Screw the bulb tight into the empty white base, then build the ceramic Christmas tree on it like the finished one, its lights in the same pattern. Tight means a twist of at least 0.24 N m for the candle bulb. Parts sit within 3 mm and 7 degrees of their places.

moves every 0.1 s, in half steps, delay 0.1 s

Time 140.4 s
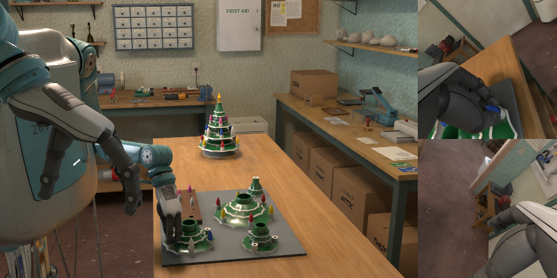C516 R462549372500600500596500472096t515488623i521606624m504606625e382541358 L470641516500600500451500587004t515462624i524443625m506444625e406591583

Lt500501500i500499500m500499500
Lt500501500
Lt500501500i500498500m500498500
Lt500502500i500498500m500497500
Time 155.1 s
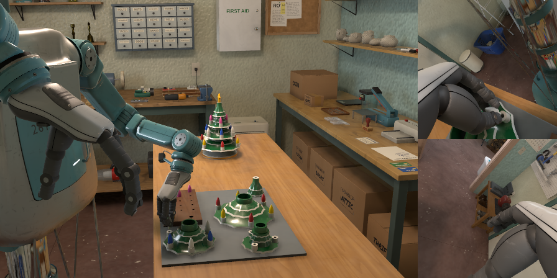C516 R462549372500600500596500472096t515488623i521606624m504606625e382541358 L469636531500600500535500594005t516464624i524445625m507444626e427579597

L500512500
L501512498
L501512498
L500510500
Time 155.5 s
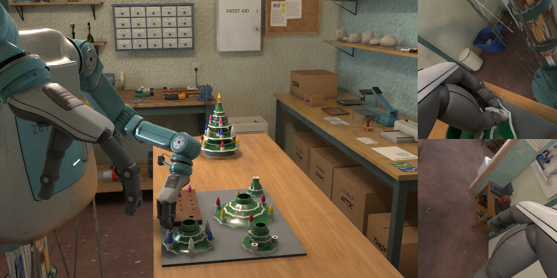C516 R462549372500600500596500472096t515488623i521606624m504606625e382541358 L469639531502600501535499594005t516464624i524445625m507444626e426579596

L500510500
L500508500
L500504500
hold
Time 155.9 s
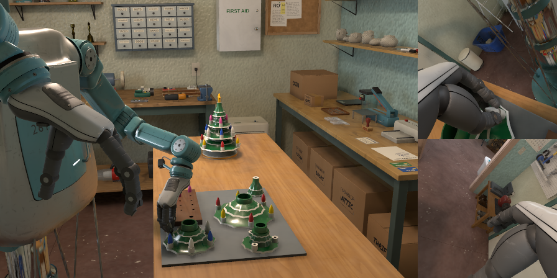C516 R462549372500600500596500472096t515488623i521606624m504606625e382541358 L469641531502600501535499594005t516464624i524445625m507444626e426580596

hold
Lt500495499i500501500m499503499
Lt501500500i500501500m500501500
Lt500501500i500499500m500499500
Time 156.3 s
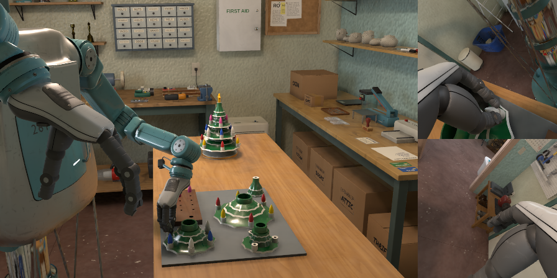C516 R462549372500600500596500472096t515488623i521606624m504606625e382541358 L469641531502600501535499594005t516464624i524444625m507443626e426580596

Lt500502500i500498500m500498500
Lt500502500i500497500m500497500
Lt500503500i500497500m500497500
Lt499505500i500494500m500493500
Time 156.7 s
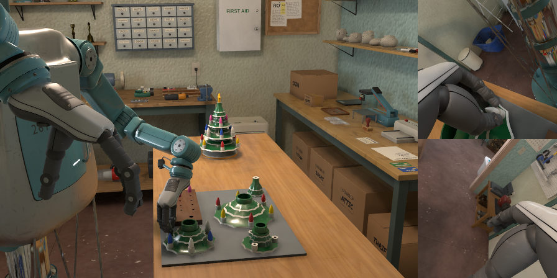C516 R462549372500600500596500472096t515488623i521606624m504606625e382541358 L469641531502600501535499594010t516466625i524442626m507441626e426580596

Lm500495500
Li500496500m500497499
hold
hold
hold
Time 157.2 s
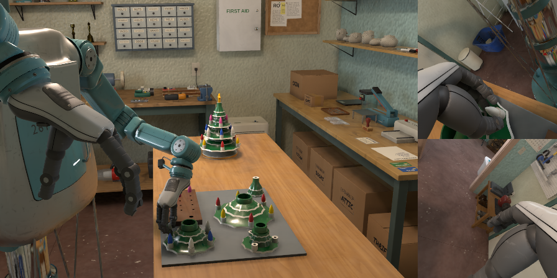C516 R462549372500600500596500472096t515488623i521606624m504606625e382541358 L469641531502600501535499594020t515471625i524436625m507436625e426580596

L500488500
L500466500
L499454508500488500500
L498460521500470500500
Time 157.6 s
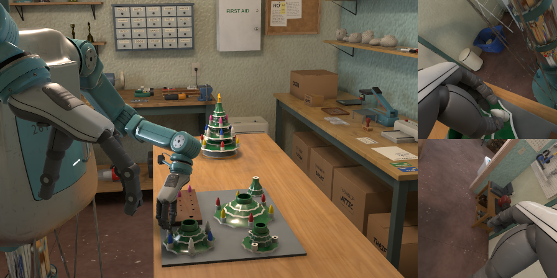C516 R462549372500600500596500472096t515488623i521606624m504606625e382541358 L469636531502600501534498594020t515471625i524436625m507436625e426579597

L494472541500452500500
L492482562500442500500e425462549
L490490580499438502500e410458545
L488494595497436501500e399458534
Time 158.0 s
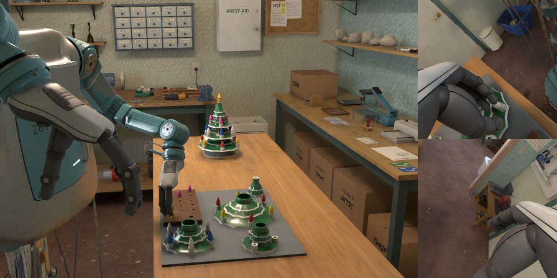C516 R462549372500600500596500472096t515488623i521606624m504606625e382541358 L467631541501600501499499600020t515471625i524436625m507436625e416572606

L487498608500436500500e390462519
L486502616500436500500e391472502
L485504619500438500500e399480488
L484508621502438501500e408490477
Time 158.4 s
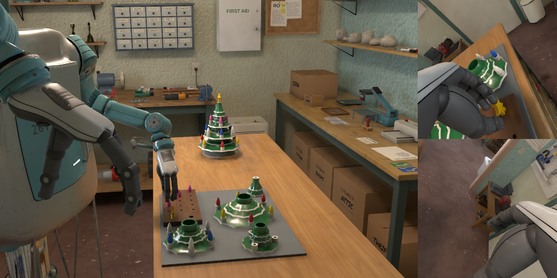C516 R462549372500600500596500472096t515488623i521606624m504606625e382541358 L465630564500600500453500588020t515471625i524436625m507436625e394564610

L485508619502438501500e416514456
L485510613500436500500e429526446
L485512602500436500500e446538438
L489514589500436500500e461536443
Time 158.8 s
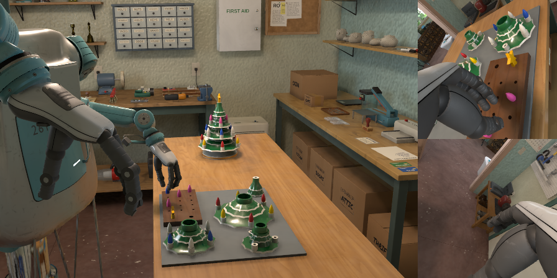C516 R462549372500600500596500472096t515488623i521606624m504606625e382541358 L462632589500600500418500558020t515471625i524436625m507436625e376566602

L491514568500442500500e474528454
L494514550500450500500
L497510529500466500500
L499504513
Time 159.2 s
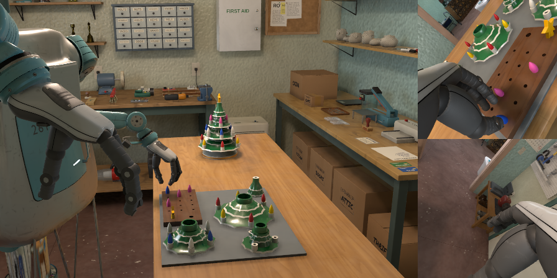C516 R462549372500600500596500472096t515488623i521606624m504606625e382541358 L460634603500600499402500522020t515471625i524436625m507436625e370571593

hold
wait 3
L501500498
hold
L499500497
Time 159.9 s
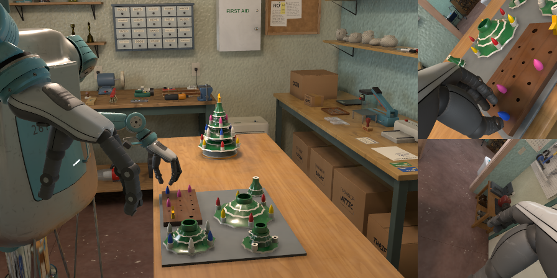C516 R462549372500600500596500472096t515488623i521606624m504606625e382541358 L460635603500600500402500519020t515471625i524436625m507436625e369572591

hold
hold
hold
L500518500
L500532500
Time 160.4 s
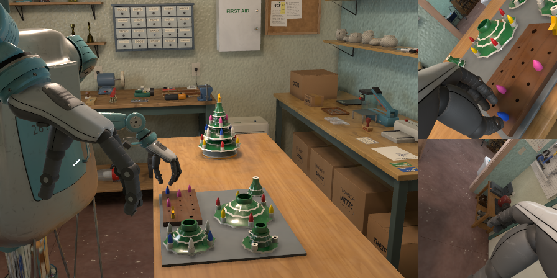C516 R462549372500600500596500472096t515488623i521606624m504606625e382541358 L460635603500600500402500519020t515471625i524436625m507436625e369572591

L500536500500498500500
L500532500
L500520500
hold
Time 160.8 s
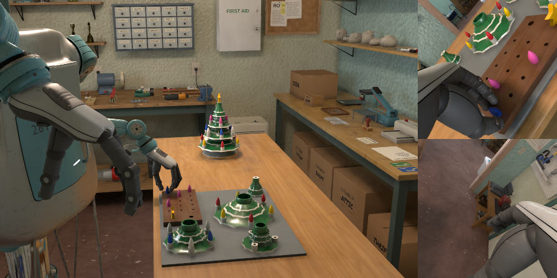C516 R462549372500600500596500472096t515488623i521606624m504606625e382541358 L460641603500600500402500518020t515471625i524436625m507436625e371575590

hold
L500500500t500496500i500503500m500502500
Lt500493500i500505500m500505500
Li500505500
Lt500494500i500506500m500505500
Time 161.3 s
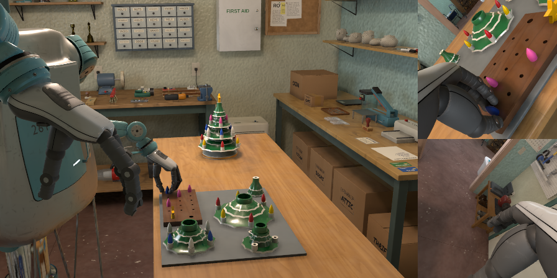C516 R462549372500600500596500472096t515488623i521606624m504606625e382541358 L460642603500600500402500518015t515468625i524438626m507438625e371575589

Lt500495500i500506500m500505500
Lt500497500i500506500m500505500
Lt500496498i499502499m500501499
Lt501491497i498503498m499503498
